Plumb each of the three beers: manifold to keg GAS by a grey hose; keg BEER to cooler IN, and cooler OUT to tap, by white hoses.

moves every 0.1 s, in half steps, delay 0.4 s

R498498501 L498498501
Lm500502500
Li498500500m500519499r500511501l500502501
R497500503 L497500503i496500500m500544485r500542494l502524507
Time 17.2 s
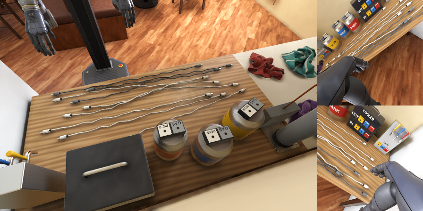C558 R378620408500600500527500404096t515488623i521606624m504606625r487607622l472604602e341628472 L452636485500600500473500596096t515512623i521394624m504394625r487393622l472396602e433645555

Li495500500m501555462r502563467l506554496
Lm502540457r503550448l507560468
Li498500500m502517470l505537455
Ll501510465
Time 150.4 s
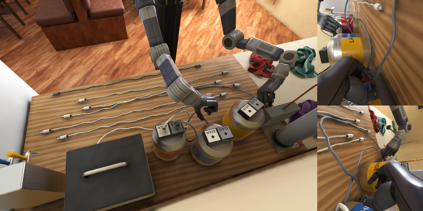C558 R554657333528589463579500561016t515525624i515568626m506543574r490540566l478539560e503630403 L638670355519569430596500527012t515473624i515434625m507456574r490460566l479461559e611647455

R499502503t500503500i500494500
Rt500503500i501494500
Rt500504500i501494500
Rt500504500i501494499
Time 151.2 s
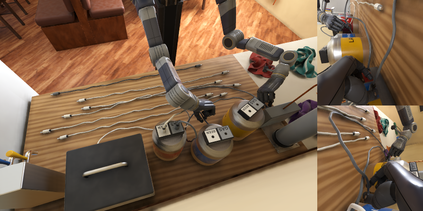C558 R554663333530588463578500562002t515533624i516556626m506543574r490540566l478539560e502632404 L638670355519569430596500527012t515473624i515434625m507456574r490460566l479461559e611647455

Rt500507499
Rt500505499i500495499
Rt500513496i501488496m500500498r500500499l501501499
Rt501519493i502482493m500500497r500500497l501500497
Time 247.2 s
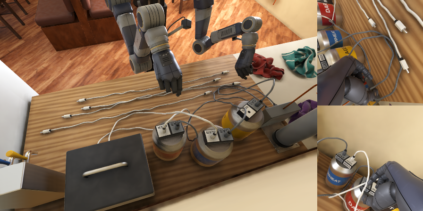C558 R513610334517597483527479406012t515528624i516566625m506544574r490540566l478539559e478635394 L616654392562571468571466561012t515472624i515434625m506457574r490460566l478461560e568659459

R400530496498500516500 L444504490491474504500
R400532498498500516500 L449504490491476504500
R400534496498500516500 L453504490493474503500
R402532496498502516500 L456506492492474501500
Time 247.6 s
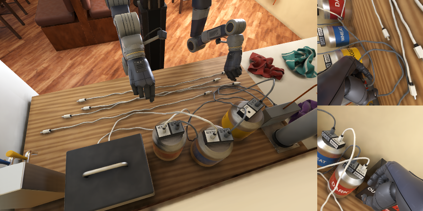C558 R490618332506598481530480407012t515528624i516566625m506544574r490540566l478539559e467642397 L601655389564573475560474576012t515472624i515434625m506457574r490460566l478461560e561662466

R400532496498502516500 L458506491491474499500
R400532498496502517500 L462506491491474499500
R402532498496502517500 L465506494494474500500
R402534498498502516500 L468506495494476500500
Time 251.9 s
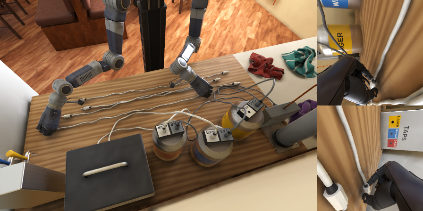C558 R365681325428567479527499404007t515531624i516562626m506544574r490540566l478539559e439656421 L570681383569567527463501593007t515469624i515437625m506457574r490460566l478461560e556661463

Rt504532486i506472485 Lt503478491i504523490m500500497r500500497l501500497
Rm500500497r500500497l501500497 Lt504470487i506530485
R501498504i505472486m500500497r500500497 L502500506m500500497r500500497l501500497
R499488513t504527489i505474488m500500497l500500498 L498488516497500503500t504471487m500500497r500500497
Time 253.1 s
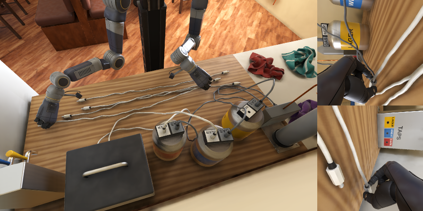C558 R363672334429566476532499405003t515533624i516560626m506544566r491540558l479540553e438658426 L568670392562577516464510593003t514466624i518440626m506456567r490460559l479461553e557663476

R515420518505474507500t504529487i502470485 L497438519473496524500t505470487i505529485m500499499
R543432500506474504500 L501444504473496524500r500499499l500499499
R568448488506476504500t507529487r500501499 L505446491473494525500t504477491i504522490r500499499
R588462483504476505500 L510450481473492525500t503485495i502514495
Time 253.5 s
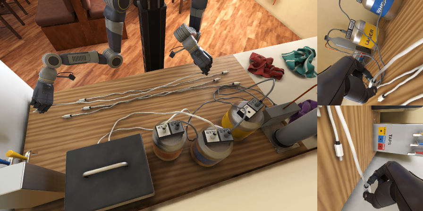C558 R361659346431564466546503411003t515534624i520559626m506545563r490541557l478541552e435657427 L565657402549587499462523590003t514467624i517441626m507456564r491459557l479459552e558662483

R598476481503476503500 L511454474473490525500t503486496i501513496r500499499
R602488479503476503500t504527489i505474488 L511456468473488525500i500513495r500499499
R603494479501476504500t503525490i505475489 L511456463473488525500
R603500477501476504500t502517494i503483493m500500499l500500499 L512460461475486525500
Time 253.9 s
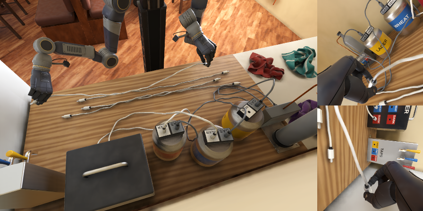C558 R370645346436563456562509422003t514534624i516559625m506545563r490542556l478542551e431655424 L563644402532593481454533582003t515467624i517441625m507455563r490458556l478458551e558662482

R601502478504474505500t501513496i502487495 L514462458478484526500
R600506476504474505500 L516462453479482528500
R599508474503472503500 L517464450481480527500
R599512474503470503500 L516468448482480524500e488484438
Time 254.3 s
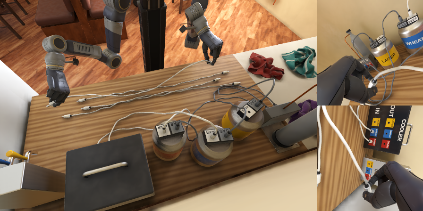C558 R392642341443562446575512435003t516534624i516559625m507545563r490543556l478542551e435656425 L565634394517592464441538571004t515467624i516441625m507455563r490457555l478458551e556662471

R599514474502470506500 L517468446484480524500e487480441
R597516473502470506500 L519470443486480525500
R592518472503468503500 L522474440488480524500
R586520473503468503500 L523476437489480521500
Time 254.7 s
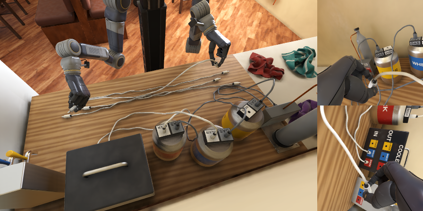C558 R415643335452562437586517452004t516533624i516560625m507545562r490543555l478542550e439658425 L568626383504587451424535555004t515468625i516441625m507455563r490457555l478458551e556660457

R577520472501468504500 L523478437490480519500
R569518473501466504500 L523484439492482518500t503483494i502514495
R561518474503466503500 L526488440495482519500t503480493i502517494
R551518476503468503500 L527492442494482517500t504477491i503520492
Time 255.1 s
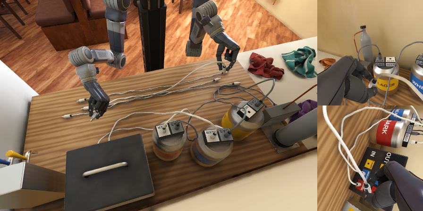C558 R437647328466562429594521473004t516533624i516560625m507545562r490543555l478542550e441657424 L572619369497582442411524539004t515468625i516441625m507455563r490457555l478458551e554655444

R541516479501470504500 L527500444494482517500t504475490i504523490
R531512481501472504500 L526508451495484515500t505472488i505526488
R523510482501476504500 L523510459496488512500t505470487i505529486
R518510480501482502500 L521512472497492508500t505474489i503526488
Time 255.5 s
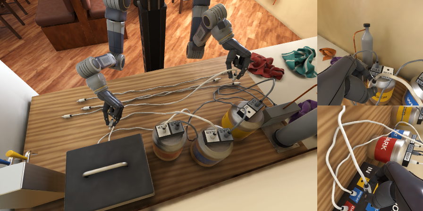C558 R453652321483563424597525498004t516533624i516560625m507545562r490543555l478542550e441655418 L577616355494578437404512525004t515467624i516441625m507455563r490457555l478458551e553648432

R513512478502488499500 L518512485t505481494i503518493
R507510480500494500500 L510510494t504486496i502513496
R504506488t500514495m500500501l500500501 L506506498
R502502495
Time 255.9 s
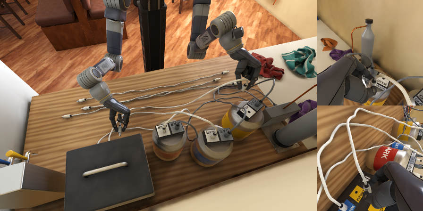C558 R461656316497564423594527519004t516533624i516560625m507545562r490543555l478542550e440652412 L583617343493575434401502513003t514466624i517441625m507455563r490457555l478458551e553643426

R500498500500500500500 L501498502i502514495
L501498502501500502500
hold
hold
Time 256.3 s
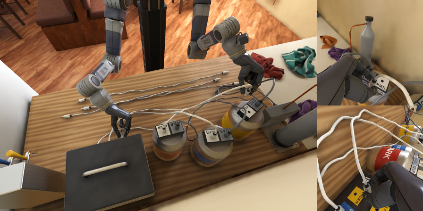C558 R463658312501564423593527524004t516533624i516560625m507545562r490543555l478542550e439650409 L585619340493574433401501512004t515467624i516440626m507455563r490457555l478458551e554643426

hold
hold
R499502503 L500496500498496501500
R497506503 L500496496497492499500
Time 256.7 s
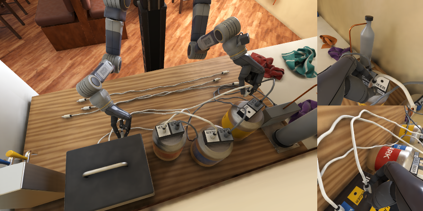C558 R463658311501564423593527525004t515534624i516560625m507545563r490543555l478542551e439650409 L585619339492574434401500512004t515467625i516441626m507455562r490457555l478458551e554643426

R494510502503500501500 L500496496497488499500
R492514501505500502500 L500498496496482501500
R493516498 L500498496494478502500
R495518498503500501500 L500498494494476502500
R494518496 L501498491494474500500
R496516495502500499500 L502500488494474500500
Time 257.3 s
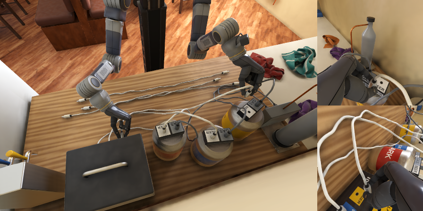C558 R462660311501565424593527525004t515534624i516560625m507545563r490543555l478542551e439650409 L585619338496573432400500506004t515467625i516441626m507455562r490457555l478458551e553642425

R496516495502500499500 L501502487494478502500
R498514494 L503504486496480501500
R500510494 L505506485496482501500
R502508495 L506506483496484501500
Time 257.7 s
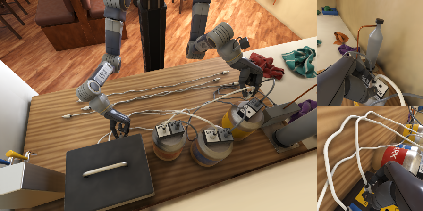C558 R461664310500567426593528525004t515534624i516560625m507545563r490543555l478542551e439650409 L586619336508571430401499488004t515467625i516441626m507455562r490457555l478458551e551640423

R504506494501500502500 L506506483496486501500
R504502494 L506508483496488501500
R504500494 L507512484498490501500
R502500495 L506516489498492501500
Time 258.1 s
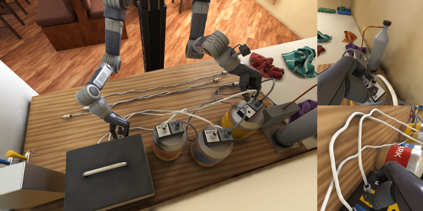C558 R460668309501567426593527526004t515534624i516560625m507545563r490543555l478542551e439649408 L587620332519568429404498472004t515467625i516441626m507455562r490457555l478458551e549636420

R503500497 L505514496
L504508500
R503498501 L503504503
hold
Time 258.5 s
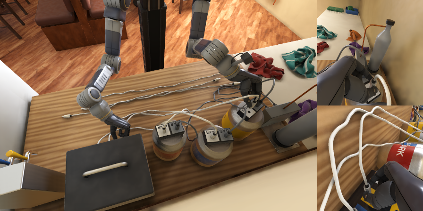C558 R461669307500568426593528526004t515534624i516560625m507545563r490543555l478542551e439649407 L588622328525567430407496463004t515467625i516441626m507455562r490457555l478458551e548633418

hold
L501498502
hold
R501500502497498499500 L503498501508500503500
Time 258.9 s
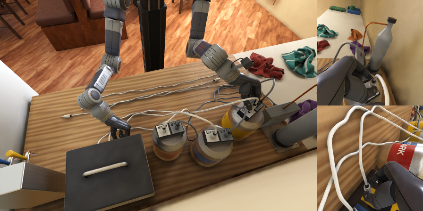C558 R461670306500568426593528526004t515534624i516560625m507545563r490543555l478542551e439648406 L589624327526567430408496462004t515467625i516441626m507455562r490457555l478458551e549633418

R502500499 L504498499516500507500
R502502495 L504498499511500506500
R504500494 L504502500506500504500
R504500494t500513496i503485495 L505506502
R505498496 L503504503
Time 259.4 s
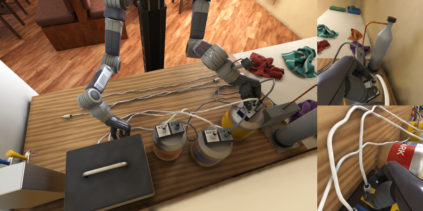C558 R461670306501567426593527526004t515534624i516560625m507545563r490543555l478542551e439648406 L589625327525569432408496462004t515467625i516441626m507455562r490457555l478458551e549632417

R506498498 L503504503
R504500499 L503504503
R502502499498498501500 L504502505
R502502499 L506502504
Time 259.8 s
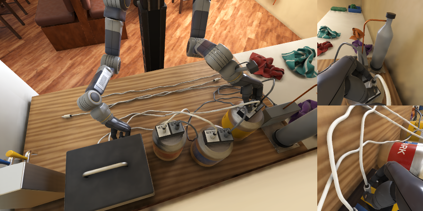C558 R461671304501567426593527526004t515534624i516560625m507545563r490543555l478542551e439648405 L589625326523574436408496461004t515467625i516441626m507455562r490457555l478458551e549629415

R504502500t501517494i502483493 L504502500
R509498501t501520493i502480492 L503502497
R508494499t501523491i503477490 L500500496
R504490499t502526490i505475489 L497500497499500498500
